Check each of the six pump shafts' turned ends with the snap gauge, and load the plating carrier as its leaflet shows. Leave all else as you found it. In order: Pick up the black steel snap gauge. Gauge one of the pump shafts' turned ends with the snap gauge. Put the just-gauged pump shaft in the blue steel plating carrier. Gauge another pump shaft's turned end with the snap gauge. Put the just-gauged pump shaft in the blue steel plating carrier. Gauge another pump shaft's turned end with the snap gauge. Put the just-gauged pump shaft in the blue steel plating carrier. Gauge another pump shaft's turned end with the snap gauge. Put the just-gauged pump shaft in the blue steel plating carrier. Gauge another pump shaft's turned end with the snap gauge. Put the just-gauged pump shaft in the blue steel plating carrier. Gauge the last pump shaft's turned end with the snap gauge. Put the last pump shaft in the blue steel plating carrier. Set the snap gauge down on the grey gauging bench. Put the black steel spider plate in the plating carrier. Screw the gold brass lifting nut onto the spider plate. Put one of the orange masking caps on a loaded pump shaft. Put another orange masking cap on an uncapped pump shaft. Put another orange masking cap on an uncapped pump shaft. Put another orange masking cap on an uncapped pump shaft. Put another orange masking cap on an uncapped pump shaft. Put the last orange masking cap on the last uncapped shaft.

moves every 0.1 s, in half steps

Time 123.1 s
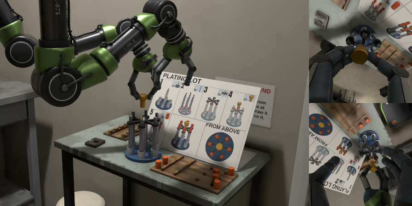C517 R516566522492596525406501465085t500449646i512551647m488551646e441554460 L493586552496600501599504488024t500520644i512480647m488479646e394546538

L510536452
L503524478
L498514490t500473488i500526489
hold
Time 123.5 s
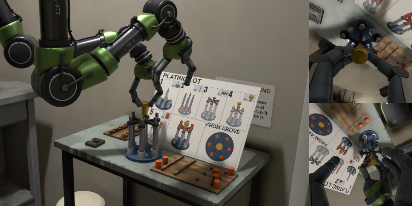C517 R516566522492596525406501465085t500449646i512551647m488551646e441554460 L494591548496600501599504488024t500520644i512480647m488479646e394546536

hold
hold
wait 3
L494496502
hold
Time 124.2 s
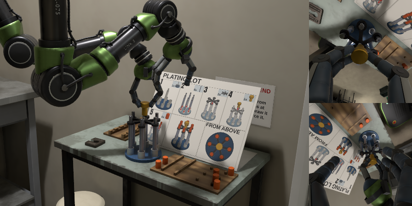C517 R516566522492596525406501465085t500449646i512551647m488551646e441554460 L494591548496600501599504488024t500520644i512480647m488479646e394546536

hold
hold
hold
L496504500
L496512500
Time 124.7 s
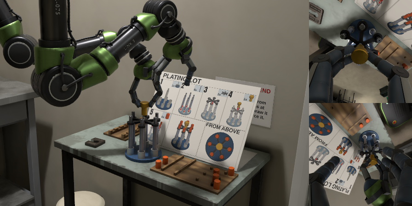C517 R516566522492596525406501465085t500449646i512551647m488551646e441554460 L494591548496600501599504488024t500520644i512480647m488479646e394546536

L496518500498500500500
L496520500
hold
L498506500500502498500
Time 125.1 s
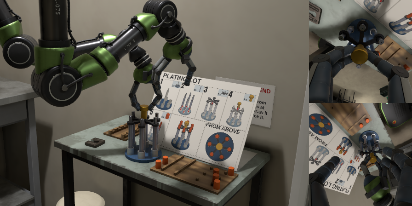C517 R516566522492596525406501465085t500449646i512551647m488551646e441554460 L494594548496600500599504488024t500520644i512480647m488479646e393546536

L498500500500522498500
L496498498500546500500
L496498498500582500500
L496498498500612500500
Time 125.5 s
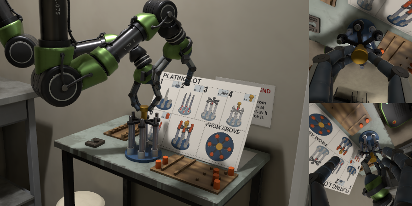C517 R516566522492596525406501465085t500449646i512551647m488551646e441554460 L494594548496600501592504462024t500521644i512480647m488480646e394546537

L496498498500634500500
L494498498498644500500
L494498498498648500500
L494498498498648500500
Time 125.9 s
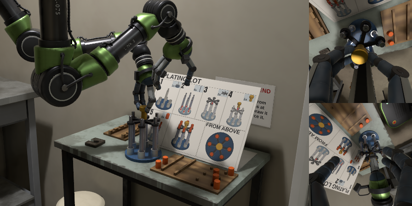C517 R516566522492596525406501465085t500449646i512551647m488551646e441554460 L494595548498600504542505409024t500521644i512480647m488480646e402541541

L494498500498648500500
L494496500498640500500
L494496500496604502500
L494496500498562502500
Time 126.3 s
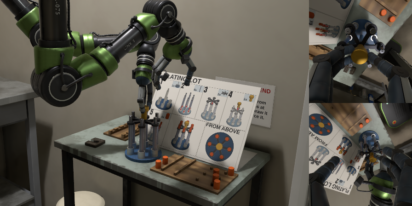C517 R516566522492596525406501465085t500449646i512551647m488551646e441554460 L493595548501600503475503403024t500521644i512480647m488480646e412535543

hold
hold
hold
hold
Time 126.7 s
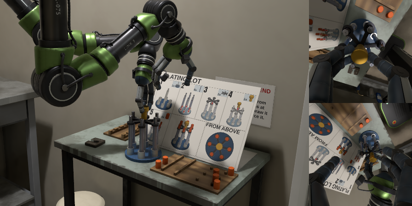C517 R516566522492596525406501465085t500449646i512551647m488551646e441554460 L493595548501600503468503405024t500521644i512480647m488480646e414533543

L498498500500452500500t500480492i500520492m500519493
L498498500500402500500t500493498i500507498m500507498
L500498500500360500500t500501500i500499500m500499500
L500498500500342500500t500502500i500498500m500498500
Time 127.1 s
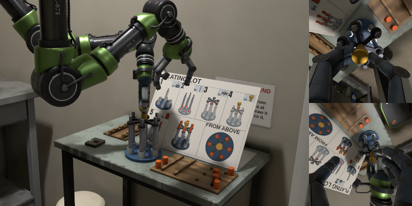C517 R516566522492596525406501465085t500449646i512551647m488551646e441554460 L493594548498600504516504401027t500523645i512479647m488478647e409537542

L500498500498336498500t500502500i500496500m500497500
L500498500498334498500t500499500i500499500m500499500
L498498500500334496500
L500496500500350496500t500501501
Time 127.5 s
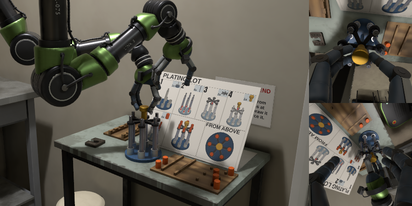C517 R516566522492596525406501465085t500449646i512551647m488551646e441554460 L493595548495600502586505450030t500525645i512477647m488477647e398544539

L498496498500434496500t500495499i500505499m500505499
L498498498500530496500t500487496i500511497m500511497
L496498498500606498500t500479491i500517494m500517494
L496498498500644498500t500486495i500512496m500510497
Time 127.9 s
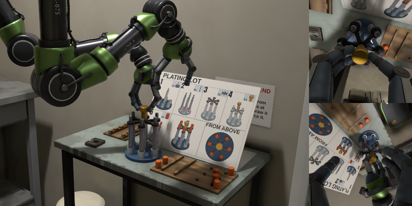C517 R516566522492596525406501465085t500449646i512551647m488551646e441554460 L493595548496600502582505443025t500522644i512480646m488480646e396545538

L496498498498660498500t500489496i500509497m500508498
L496498498496666498500t500489497
L494498498496668500500
L494496498496652500500t500491497i500506498m500506498
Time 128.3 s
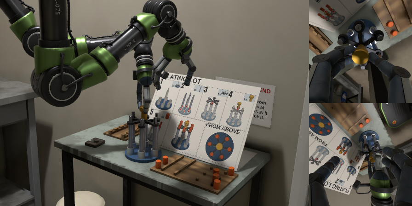C517 R516566522492596525406501465085t500449646i512551647m488551646e441554460 L493595548500600505509505401025t500523645i512480646m488480646e406539542

L496496498496570502500t500497499i500502499m500502499
L498498498498474502500t500501500i500499500m500499500
L498498498498396500500t500502500i500498500m500498500
L498498498500356500500t500502500i500497500m500498500
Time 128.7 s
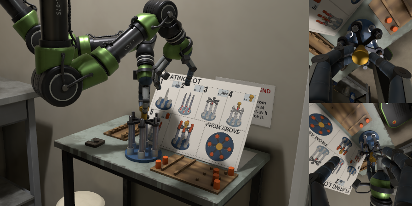C517 R516566522492596525406501465085t500449646i512551647m488551646e441554460 L494595548499600504517504402030t500525645i512479646m488478646e409537542

L496496500498340498500i500498500
L498496500498336498500i500500501
R498498500 L500498500498334498500t500497500i500504500m500502500
L502498498500352496500t500491498i500508498m500507499
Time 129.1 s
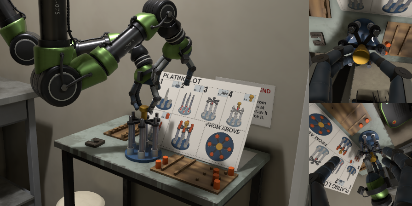C517 R516566522492596525406501465085t500449646i512551647m488551646e441554460 L493595548495600501586505450030t500525645i512479647m488478646e398544539

L500498498500434496500t500482494i500514495m500513496
L498498496500530496500t500479492i500515494m500516495
L498496496500606498500t500482493m500515495
L496496496500644498500i500515495
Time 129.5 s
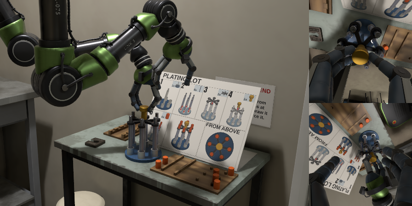C517 R516566522492596525406501465085t500449646i512551647m488551646e441554460 L493595548496600503581505442025t500523644i512481646m488480646e396545538

L496496496498660498500t500483495i500513496m500513496
L496496496496666498500t500484495
L494496496496666500500t500485495i500512496m500512496
L494496496496650500500t500489496i500509497m500509497
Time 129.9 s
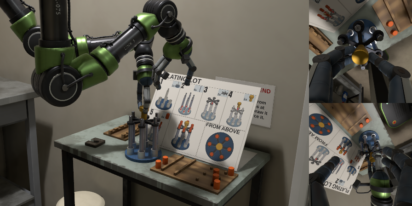C517 R516566522492596525406501465085t500449646i512551647m488551646e441554460 L493595548499600505508505400025t500523644i512481646m488480646e407538542

L494496498496568500500t500496499i500503499m500503499
L496496498498472500500t500501500i500499500m500499500
L498496498498394500500t500502500i500498500m500498500
L498496500500354500500t500502500i500498500m500498500
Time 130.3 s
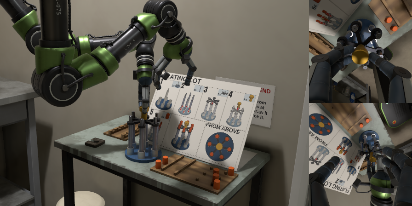C517 R516566522492596525406501465085t500449646i512551647m488551646e441554460 L493595548499600504517504402030t500525644i512479646m488478646e408537542

L498496500498340500500
L500498500498336498500t500501500
L502498500498334496500t500496500i500503500m500503500
L502498500500350496500t500490498i500508498m500508498
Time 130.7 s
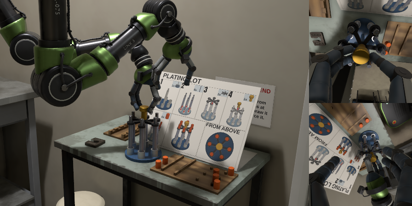C517 R516566522492596525406501465085t500449646i512551647m488551646e441554460 L493595548495600501586505450029t500525645i512479646m488478646e398544539

L502496500500432496500t500482494i500514496m500514496
L498496498500528496500t500473488i500521492m500520492
L498496498500606496500t500478490i500518493m500518493
L498496498500646498500t500479492i500518494m500516495
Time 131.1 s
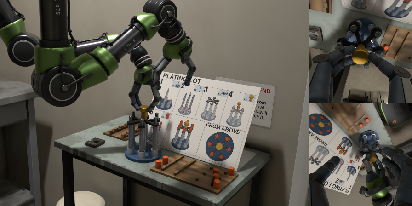C517 R516566522492596525406501465085t500449646i512551647m488551646e441554460 L493595548496600502582505443024t500522644i512481646m488481645e396545538

L496496498498662498500t500481493i500516494m500514495
L496496498498666498500t500483494i500515495m500513496
L496496498496668498500t500484494i500514495m500512496
L494496498496660500500t500485495i500513496
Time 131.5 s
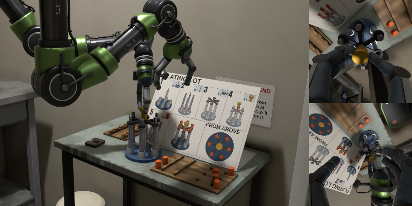C517 R516566522492596525406501465085t500449646i512551647m488551646e441554460 L493595548499600505509505401025t500523644i512481646m488481646e406539542

L494496496496618500500i500512496m500511497
L494496496496570502500
Lt500486496
L496496498
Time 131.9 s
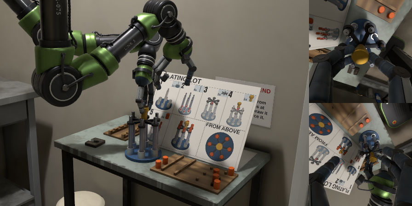C517 R516566522492596525406501465085t500449646i512551647m488551646e441554460 L493595548501600504469504405025t500522644i512480646m488480646e414533543

Lt500487496i500512496m500511497
Lt500488496i500511496m500510497
L496496498500492500500t500491498i500508498m500507498
L498496498500452500500t500497499i500503499m500503499
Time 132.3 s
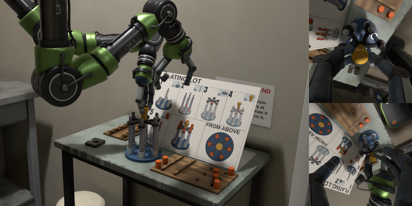C517 R516566522492596525406501465085t500449646i512551647m488551646e441554460 L493595548500600504470503405026t500523645i512480646m488480646e414533543

L498496498500404500500t500501500i500499500m500499500
L498498498500364500500t500502500i500498500m500498500
L498498500500344498500t500502500i500497500m500498500
L498498500498336498500i500498500
